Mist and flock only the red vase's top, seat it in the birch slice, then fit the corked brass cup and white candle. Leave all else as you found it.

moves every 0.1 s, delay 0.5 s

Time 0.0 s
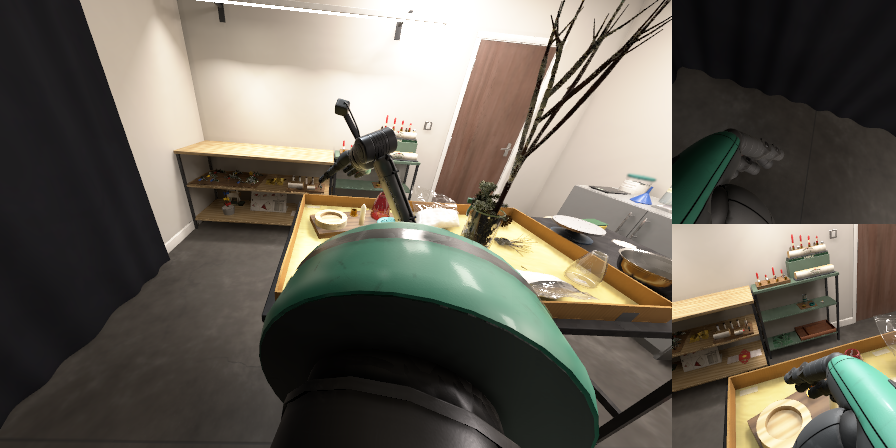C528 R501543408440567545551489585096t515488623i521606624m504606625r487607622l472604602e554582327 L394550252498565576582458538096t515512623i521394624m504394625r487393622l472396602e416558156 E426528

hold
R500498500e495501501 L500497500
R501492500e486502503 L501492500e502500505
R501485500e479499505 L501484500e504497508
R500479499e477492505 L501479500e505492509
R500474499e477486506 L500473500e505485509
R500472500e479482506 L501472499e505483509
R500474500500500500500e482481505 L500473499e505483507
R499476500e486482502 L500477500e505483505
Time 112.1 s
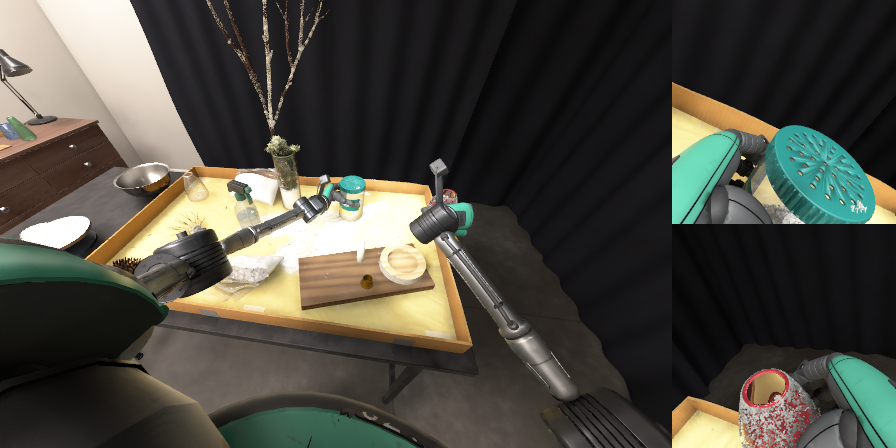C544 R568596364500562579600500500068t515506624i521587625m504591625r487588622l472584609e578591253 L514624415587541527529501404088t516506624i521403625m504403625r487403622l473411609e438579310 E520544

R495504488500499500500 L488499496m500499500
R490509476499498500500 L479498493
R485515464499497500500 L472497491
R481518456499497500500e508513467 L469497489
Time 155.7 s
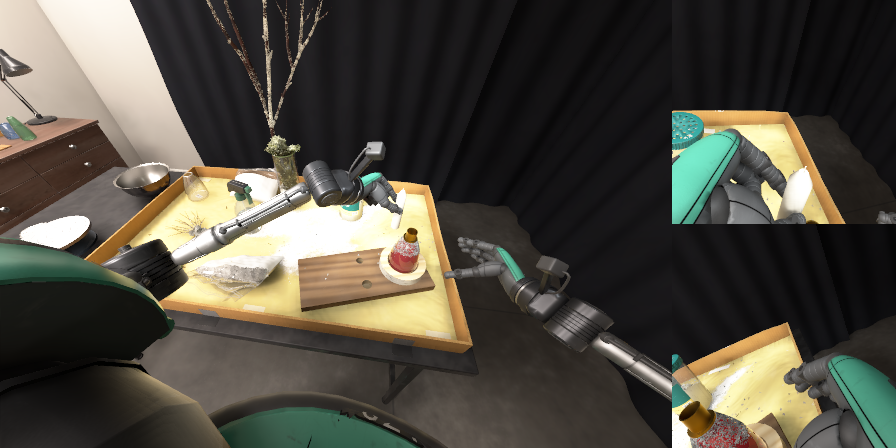C544 R572608334430549552558497581096t515487623i521605624m504606625r487607622l472605602e618566212 L536584354575566489485500401006t517468624i515438625m507455563r490457556l478458551e420579304 E520544

hold
hold
hold
Lt500482494
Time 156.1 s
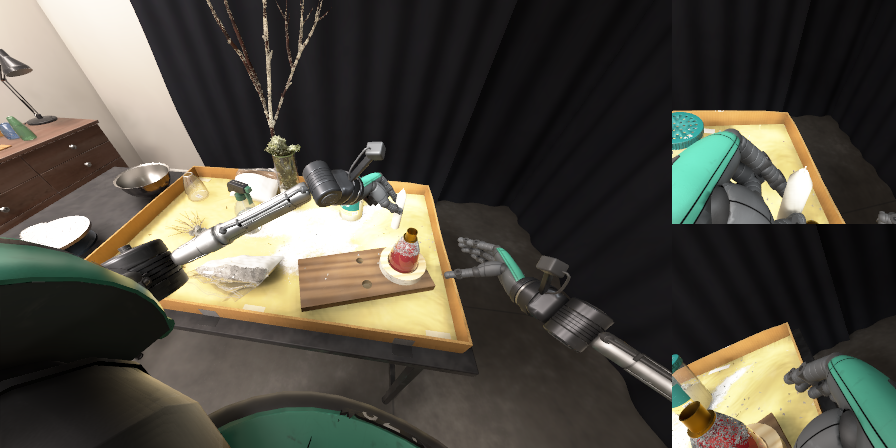C544 R572608334430549552558497581096t515487623i521605624m504606625r487607622l472605602e618566212 L536584354575566489485500401006t517468624i515438625m507455563r490457556l478458551e420579304 E520544

L505499499501501500500
L513500497502502500500
L521500496503503499500
L525501496503503499500
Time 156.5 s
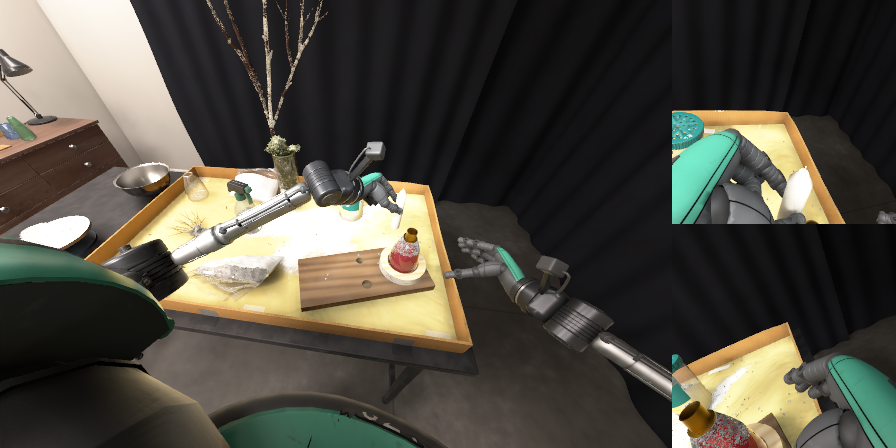C544 R572608334430549552558497581096t515487623i521605624m504606625r487607622l472605602e618566212 L536584354575566489485500401006t517468624i515438625m507455563r490457556l478458551e420579304 E520544

L523502496503502499500
L516504497502501500500
L509504498
hold
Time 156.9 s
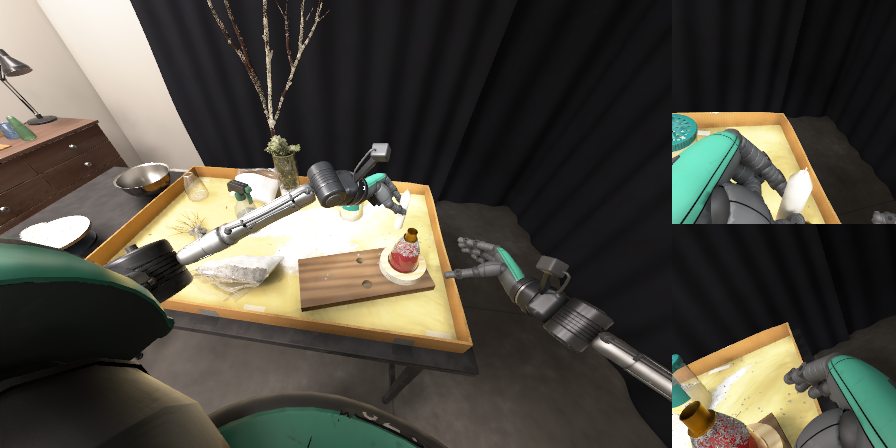C544 R572608334430549552558497581096t515487623i521605624m504606625r487607622l472605602e618566212 L539585353574566489483502401006t516468624i515438625m507455563r490457556l478458551e422580304 E520544

hold
hold
hold
hold
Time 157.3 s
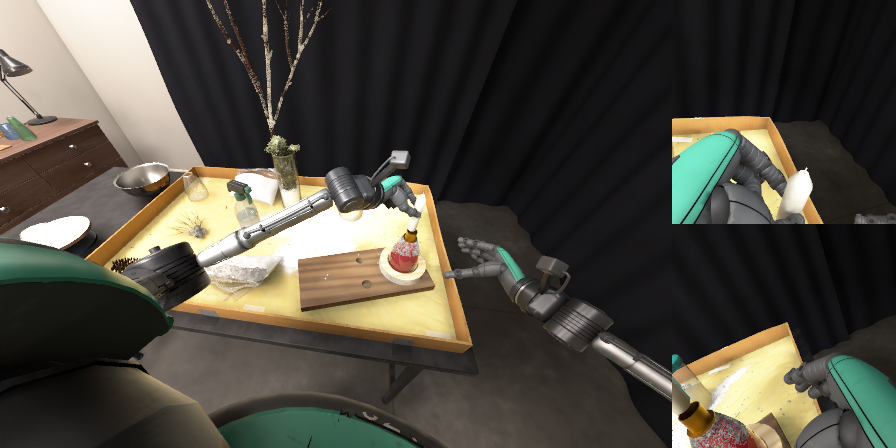C544 R572608334430549552558497581096t515487623i521605624m504606625r487607622l472605602e617566212 L547586352575566489481505402006t516468624i515438625m507455563r490457556l478458551e429582305 E520544

hold
hold
hold
hold
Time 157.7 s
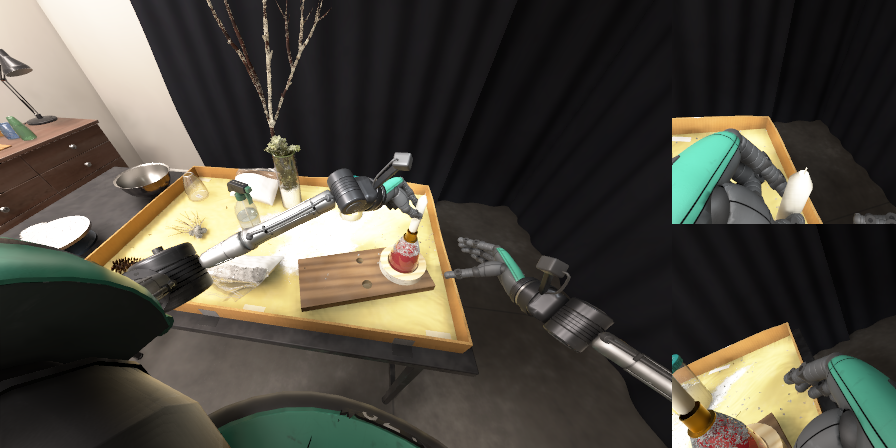C544 R572608334430549552558497581096t515487623i521605624m504606625r487607622l472605602e618566212 L548586352575566489481505402006t516468624i515438625m507455563r490457556l478458551e430582305 E520544

hold
hold
hold
hold
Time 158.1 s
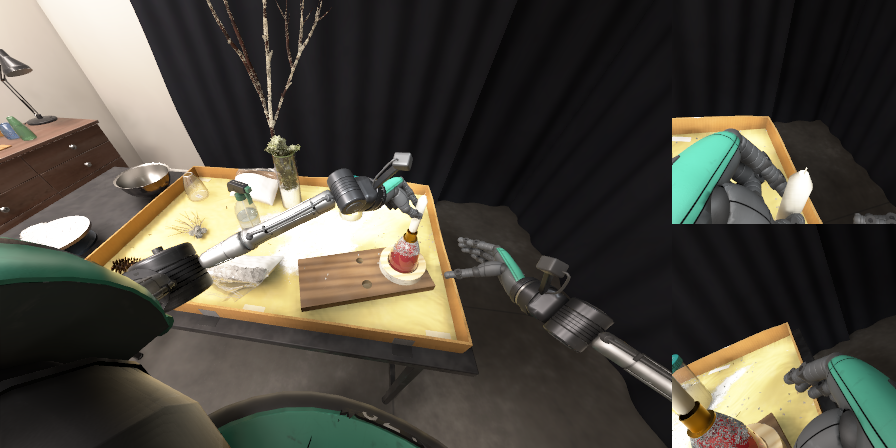C544 R572608334430549552558497581096t515487623i521605624m504606625r487607622l472605602e618566212 L548586352575566489481505402006t516468624i515438625m507455563r490457556l478458551e430582305 E520544

L500501500
L500503500499499500500
L500505499
L500505499t500483494i503519493
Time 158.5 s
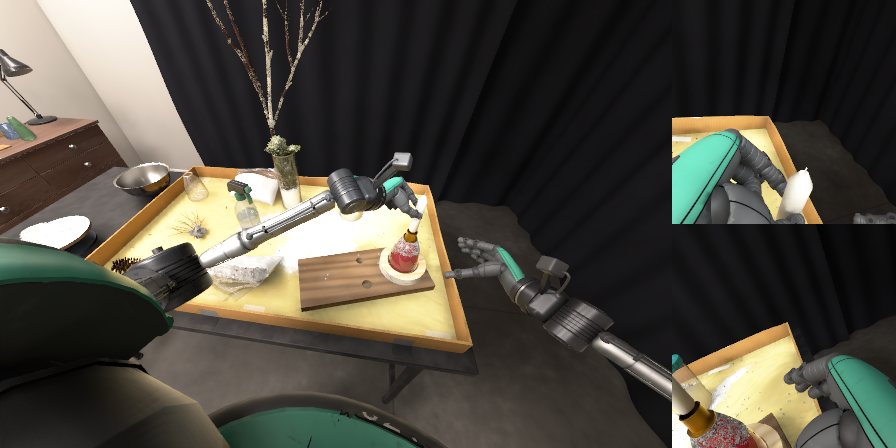C544 R572608334430549552558497581096t515487623i521605624m504606625r487607622l472605602e618566212 L547586352575566489481505402006t516468624i515438625m507455563r490457556l478458551e430582305 E520544

L500505500
L500506500
L500506500
L500505499e498499500
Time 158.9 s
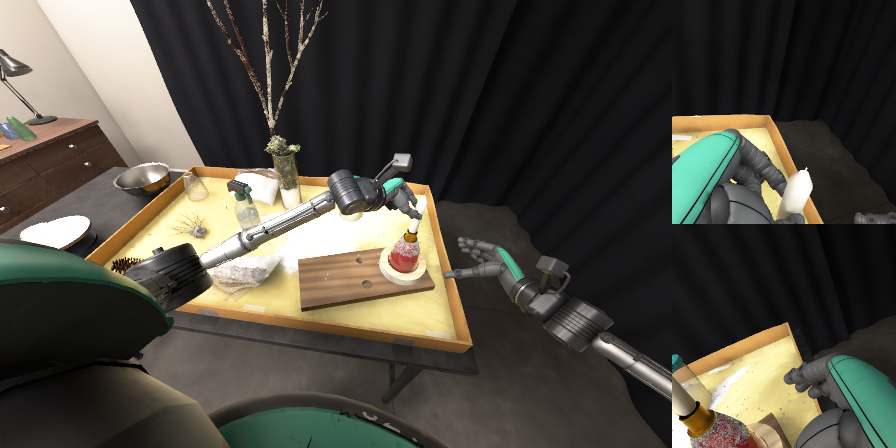C544 R572608334430549552558497581096t515487623i521605624m504606625r487607622l472605602e618566212 L548587352575566489481505402006t516468624i515438625m507455563r490457556l478458551e430583305 E520544

L500505500
L499505500
L499506500
L500505500
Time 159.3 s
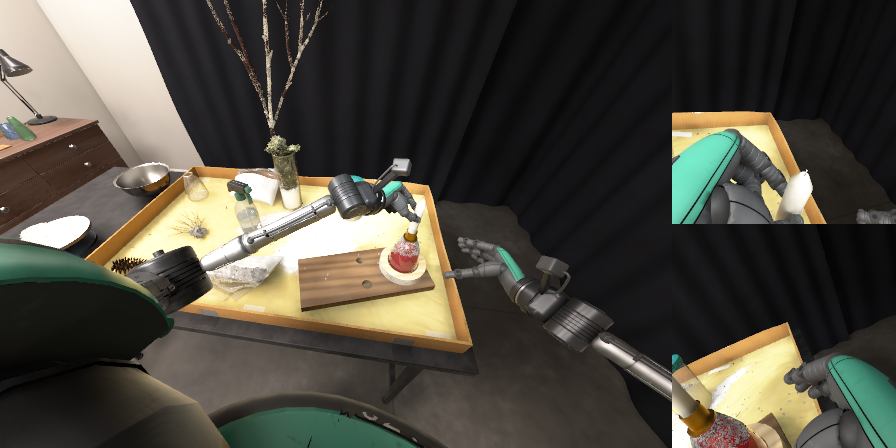C544 R572608334430549552558497581096t515487623i521605624m504606625r487607622l472605602e618566212 L548589352575566489482504402007t515468624i515438625m507455563r490457556l478458551e430583304 E520544

L500505500
L500505500
L500505500
hold
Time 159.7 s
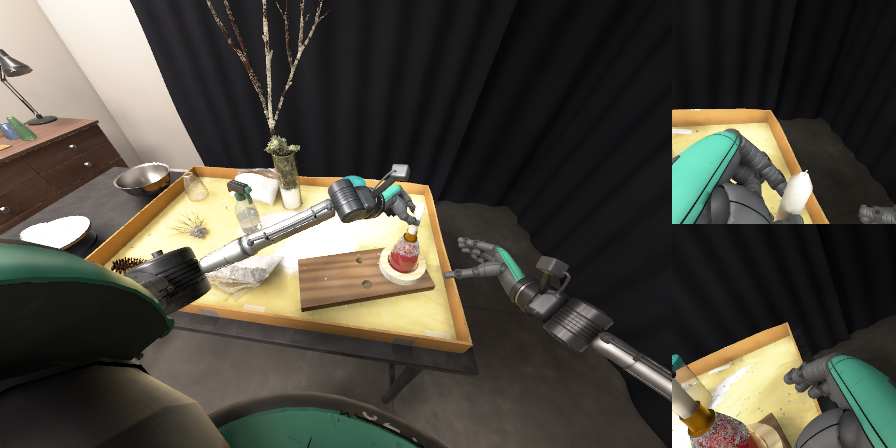C544 R572608334430549552558497581096t515487623i521605624m504606625r487607622l472605602e618566212 L547592352575566489482504402007t515468624i515438625m507455563r490457556l478458551e429584304 E520544

L500499500
hold
L500500500
hold
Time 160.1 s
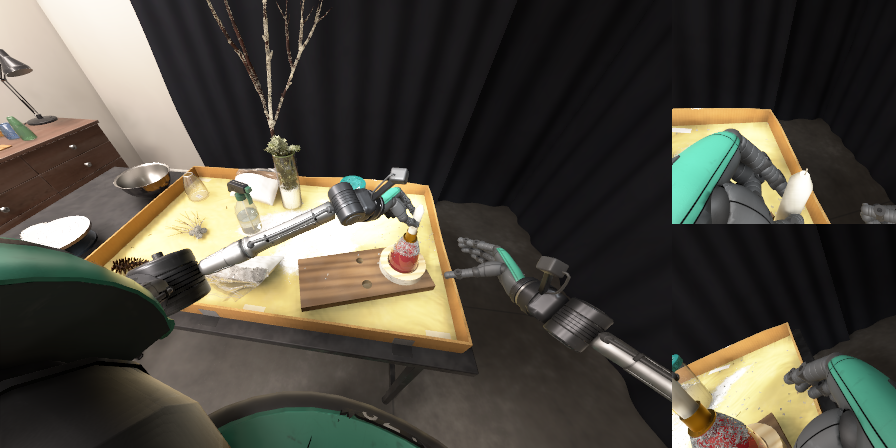C544 R572608334430549552558497581096t515487623i521605624m504606625r487607622l472605602e618566212 L548593352575565489482505402006t515468624i515438625m507455563r490457556l478458551e429584303 E520544

hold
hold
hold
hold
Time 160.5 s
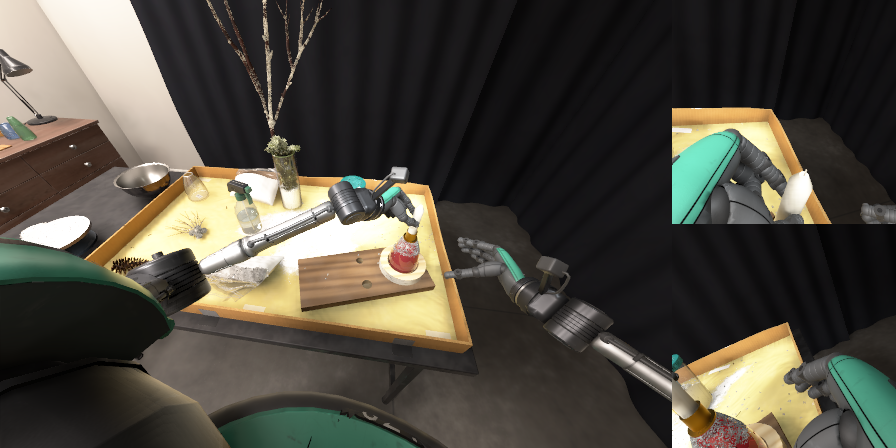C544 R572608334430549552558497581096t515487623i521605624m504606625r487607622l472605602e618566212 L548593352575566489482505402007t515468624i515438625m507455563r490457556l478458551e429584303 E520544

hold
hold
hold
hold
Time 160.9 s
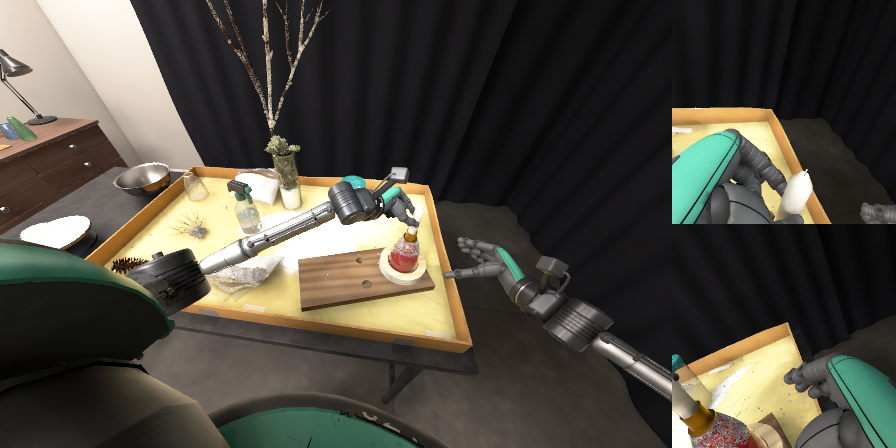C544 R572608334430549552558497581096t515487623i521605624m504606625r487607622l472605602e618566212 L548593352575566489482505402007t515468624i515438625m507455563r490457556l478458551e429584303 E520544

Lt501486496i503515495
Lt500495499i501506499
Lt500501500i500499500
Lt500501500
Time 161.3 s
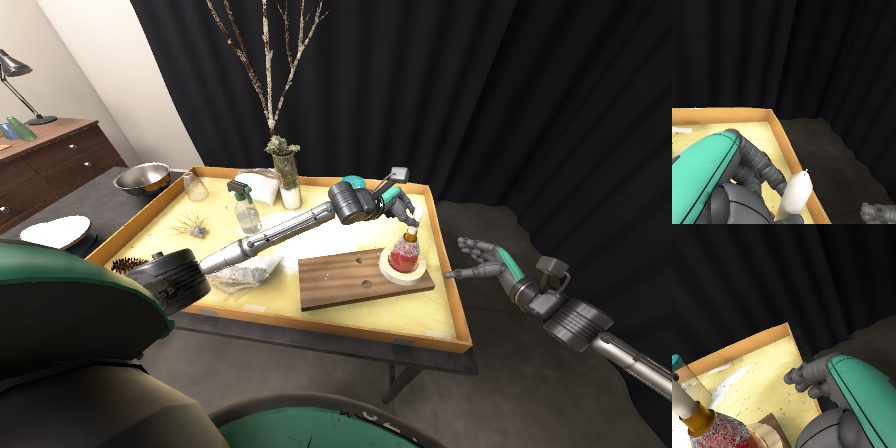C544 R572608334430549552558497581096t515487623i521605624m504606625r487607622l472605602e618566212 L548593352575566489482505402007t515468624i515438625m507455563r490457556l478458551e429584303 E520544

Lt500502500i500499500
Lt500502500i500498500
Lt500505500i500495500m500500501r500501501l500500501
Lt500507500i500492500m500501505r500502504l501502503
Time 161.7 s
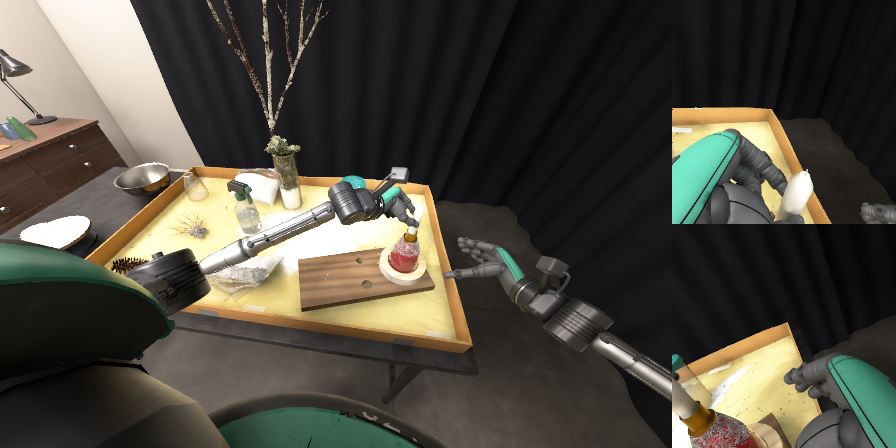C544 R572608334430549552558497581096t515487623i521605624m504606625r487607622l472605602e618566212 L548593352575566489482505402008t515469624i516437625m507455563r490457556l478458551e429584303 E520544

Lt500506500m500501506l500501503
Lm500500506r500501506l501502505
Lm500500506r500501505l500501503
Lt500501500m500500505r500501504l500500503
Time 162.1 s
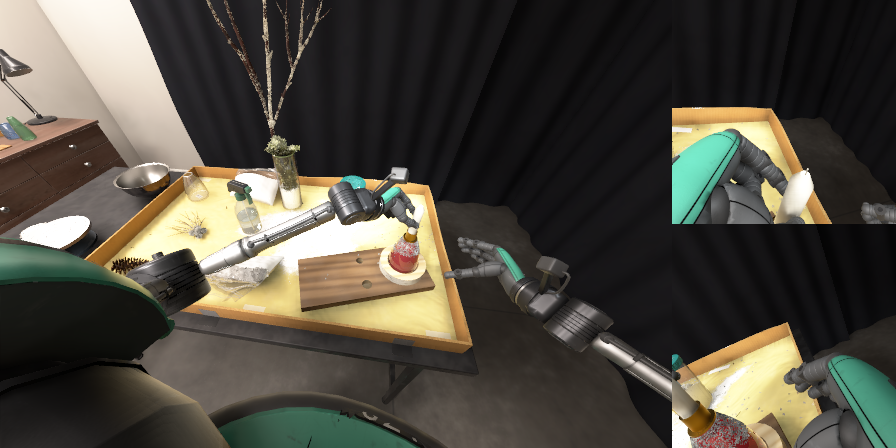C544 R572608334430549552558497581096t515487623i521605624m504606625r487607622l472605602e618566212 L547593352575566489482504402013t515472624i515434625m507455563r490457556l478458551e429584303 E520544

L499499500t500503500i499498500r500500502l500500502
R506499496 L492499501t500508500i499493500r500500502
R512497491 L483498502t500513500i499488500m500500501r500500502
R517496486 L476497503t500516500i500484500l501500501
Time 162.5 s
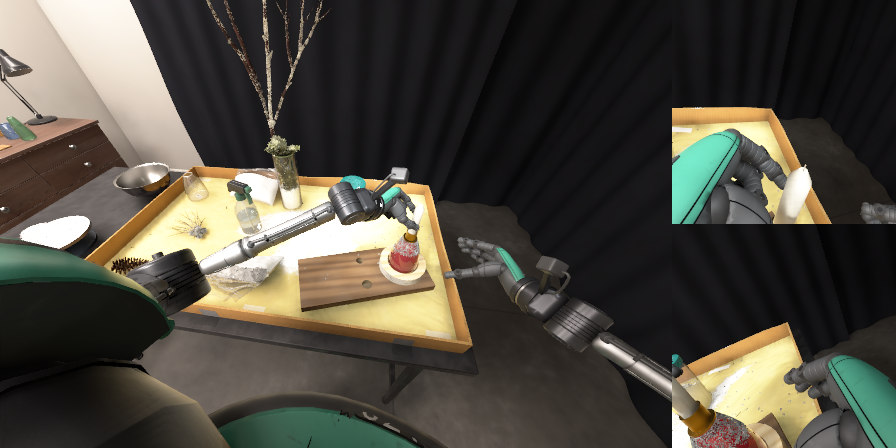C544 R572608334430549552558497581096t515487623i521605624m504606625r487607622l472605602e618566212 L548593352575566489482504402021t515478624i515428625m507456569r490459562l478460556e429584303 E520544

R519496484 L473495503t500518500i500483500
R521496484 L470493504t500518500i500483499
R521497485 L467491505t501516499i501485498
R518497487 L462489506
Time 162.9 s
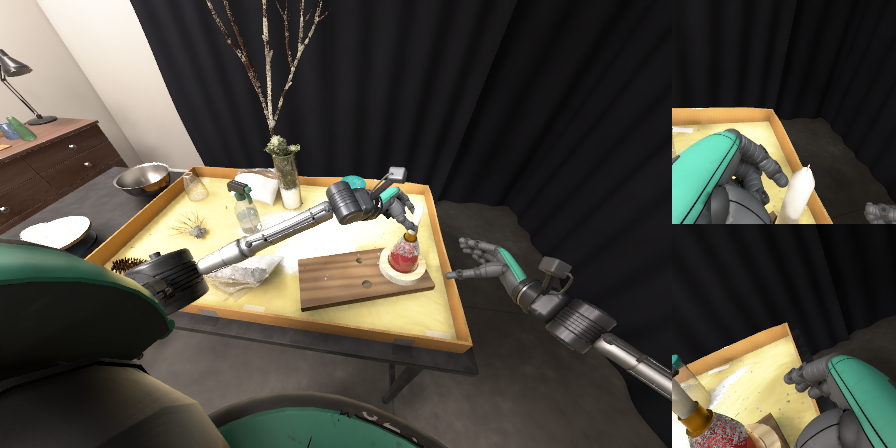C544 R574608333430549552558497581096t515487623i521605624m504606625r487607622l472605602e618565211 L546593352575566489482505402029t515483624i515423625m507456573r490460565l478461558e428584303 E520544

R514497490 L458486507t500504499
R507498494 L458485506e462471492
L460486505
L468490504
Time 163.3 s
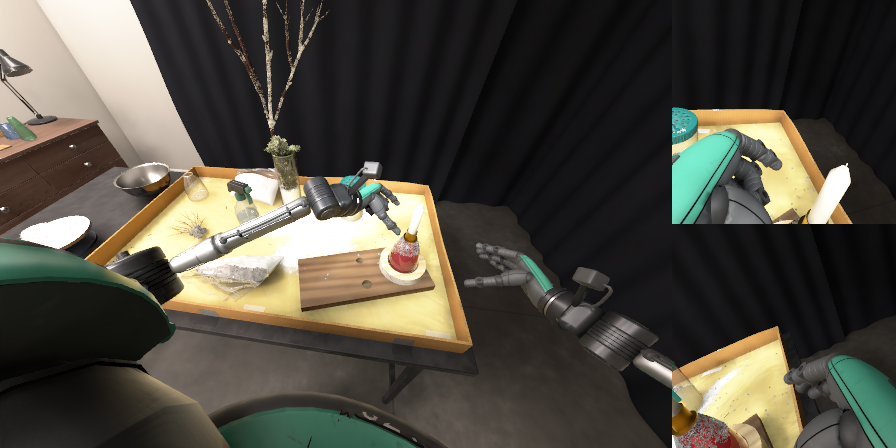C544 R582606327430549552558497581096t515487623i521605624m504606625r487607622l472605602e620558204 L533590354575566489482505402066t515508624i515398625m507456574r490460566l479461559e416579301 E520544

L478493503
L490496502
L497498501
hold
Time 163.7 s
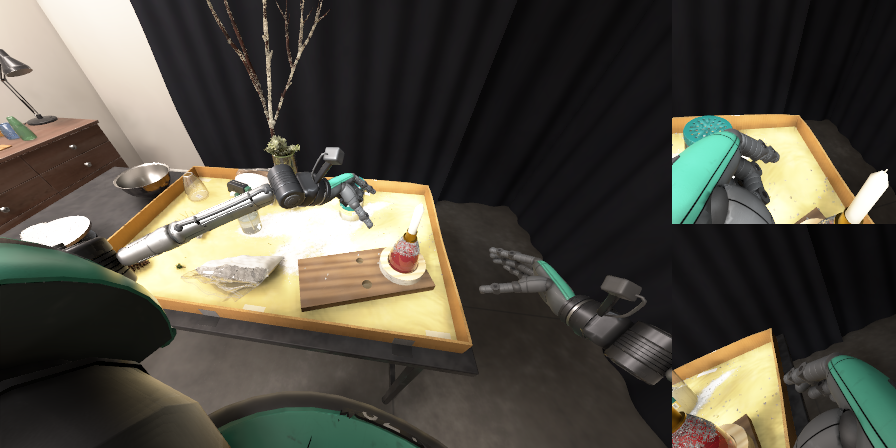C544 R586606324430549552558497581096t515487623i521605624m504606625r487607622l472605602e621555202 L518585356575566489482505402072t515512623i515394624m507456574r490460566l479461559e405572299 E520544

hold
hold
hold
hold
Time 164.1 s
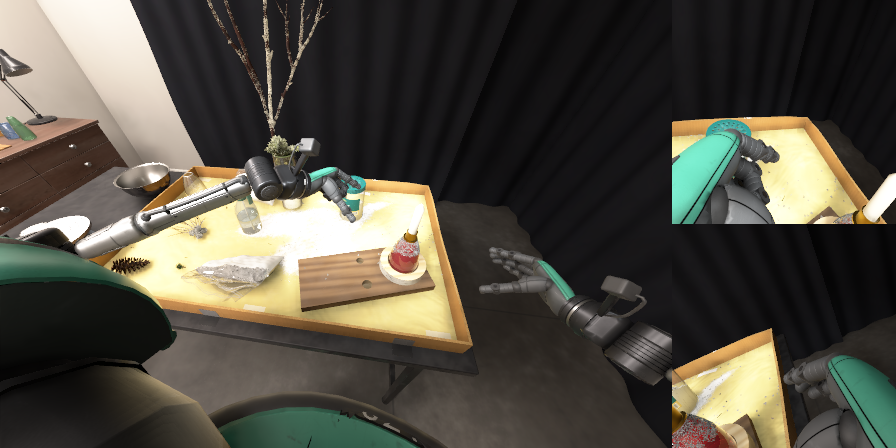C544 R586606324430549552558497581096t515487623i521605624m504606625r487607622l472605602e621555202 L511583357575566489482505402072t515512623i515394624m507456574r490460566l479461559e397564296 E520544

hold
hold
hold
hold
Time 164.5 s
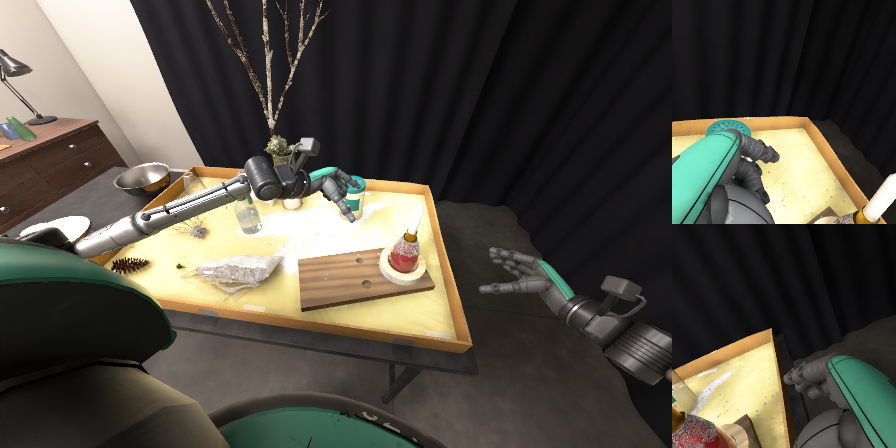C544 R586606324430549552558497581096t515487623i521605624m504606625r487607622l472605602e621555202 L510583357575566489482505402072t515512623i515394624m507456574r490460566l479461559e397564296 E520544

hold
hold
hold
hold
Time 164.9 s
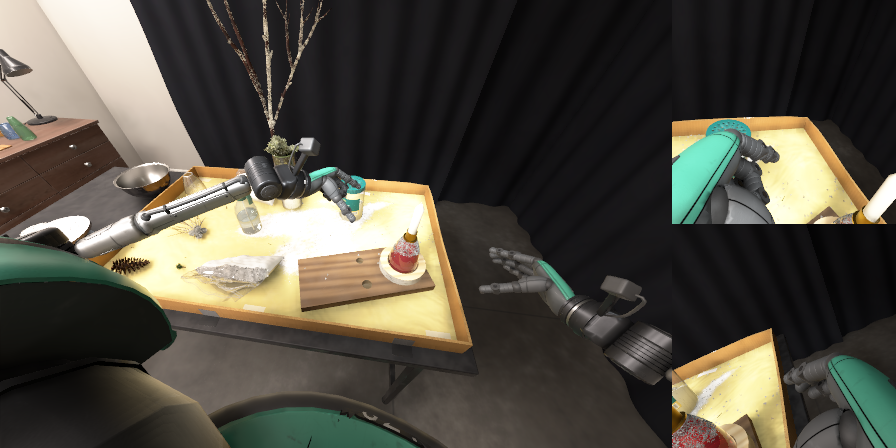C544 R586606324430549552558497581096t515487623i521605624m504606625r487607622l472605602e621555202 L511583357575566489482505402072t515512623i515394624m507456574r490460566l479461559e397564296 E520544

hold
hold
hold
hold
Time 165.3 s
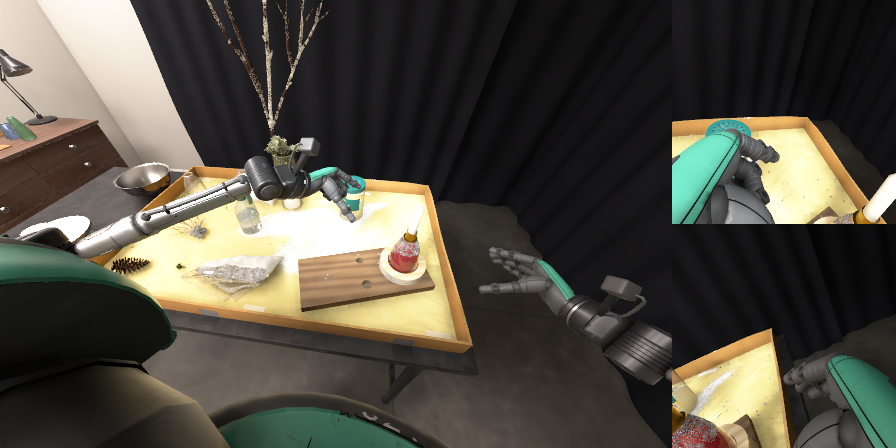C544 R586606324430549552558497581096t515487623i521605624m504606625r487607622l472605602e621555202 L511583357575566489482505402072t515512623i515394624m507456574r490460566l479461559e397564296 E520544

hold
hold
hold
hold
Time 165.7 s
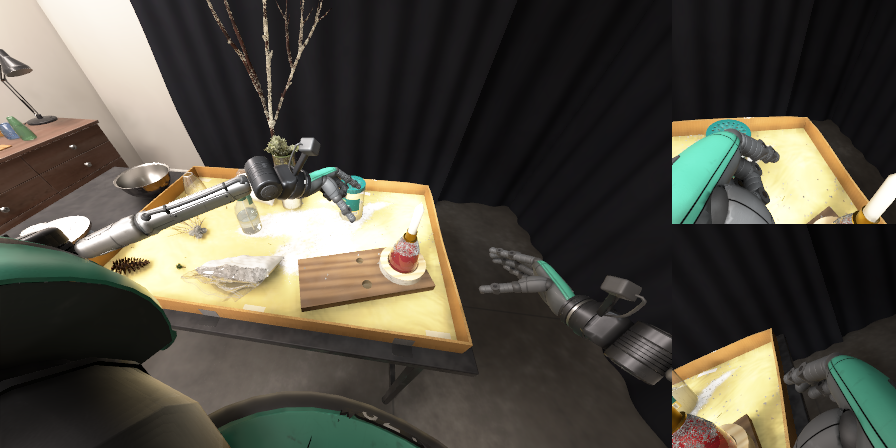C544 R586606324430549552558497581096t515487623i521605624m504606625r487607622l472605602e621555202 L511583357575566489482505402072t515512623i515394624m507456574r490460566l479461559e397564296 E520544

hold
hold
hold
hold
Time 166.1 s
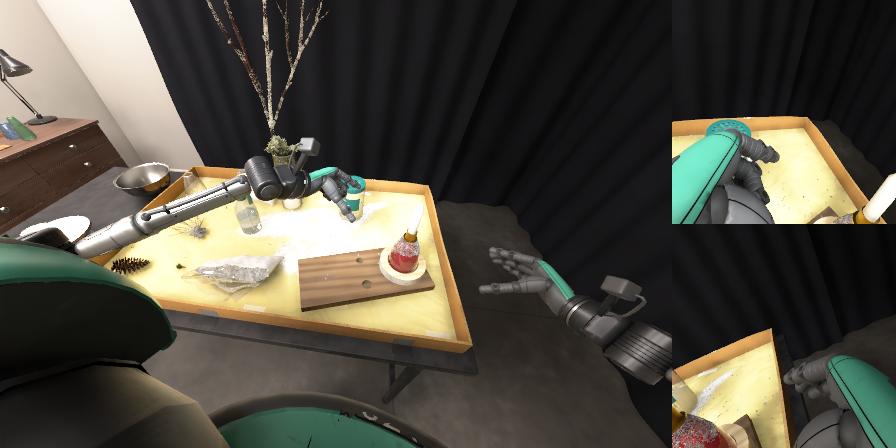C544 R586606324430549552558497581096t515487623i521605624m504606625r487607622l472605602e621555202 L511583357575566489482505402072t515512623i515394624m507456574r490460566l479461559e397564296 E520544

hold
hold
hold
hold
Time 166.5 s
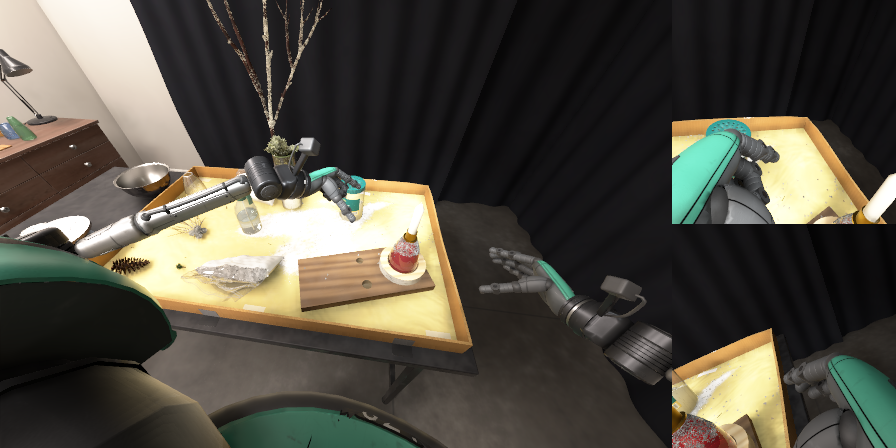C544 R586606324430549552558497581096t515487623i521605624m504606625r487607622l472605602e621555202 L511583357575566489482505402072t515512623i515394624m507456574r490460566l479461559e397564296 E520544

hold
hold
hold
hold
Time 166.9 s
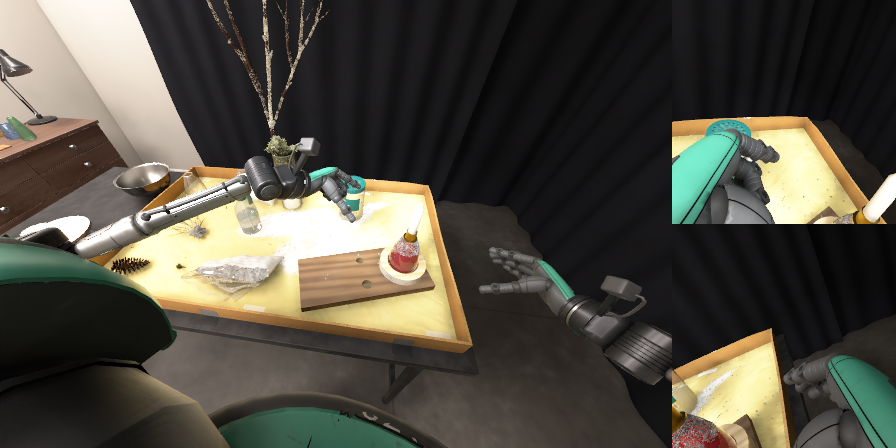C544 R586606324430549552558497581096t515487623i521605624m504606625r487607622l472605602e621555202 L511583357575566489482505402072t515512623i515394624m507456574r490460566l479461559e397564296 E520544

hold
hold
hold
hold
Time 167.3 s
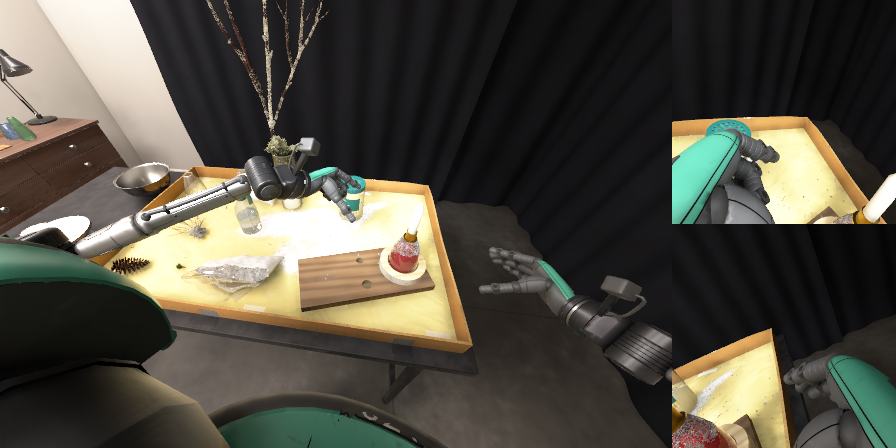C544 R586606324430549552558497581096t515487623i521605624m504606625r487607622l472605602e621555202 L511583357575566489482505402072t515512623i515394624m507456574r490460566l479461559e397564296 E520544

hold
hold
hold
hold
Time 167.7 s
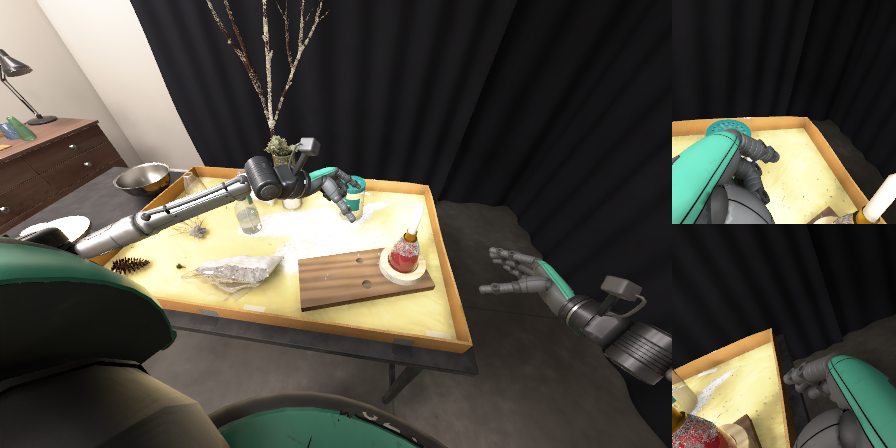C544 R586606324430549552558497581096t515487623i521605624m504606625r487607622l472605602e621555202 L511583357575566489482505402072t515512623i515394624m507456574r490460566l479461559e397564296 E520544

hold
hold
hold
hold
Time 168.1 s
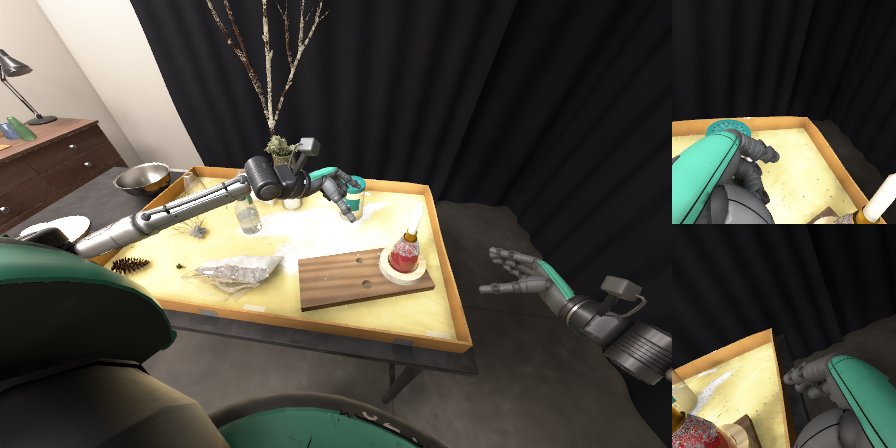C544 R586606324430549552558497581096t515487623i521605624m504606625r487607622l472605602e621555202 L511583357575566489482505402072t515512623i515394624m507456574r490460566l479461559e397564296 E520544

done
